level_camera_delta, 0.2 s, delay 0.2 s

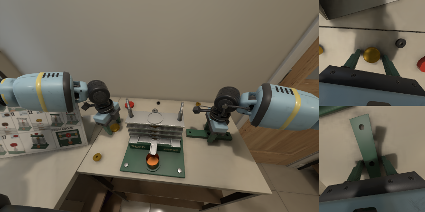R 231 435 284, 0 100 0, 10 0 99, 54. L -226 433 326, 0 100 0, 27 0 96, 64. Base. Head 5 42. Camera 449, 0 67 74, 100 0 0

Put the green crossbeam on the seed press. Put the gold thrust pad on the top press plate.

R500501499500500500467 L500501500500500500474 B500500500
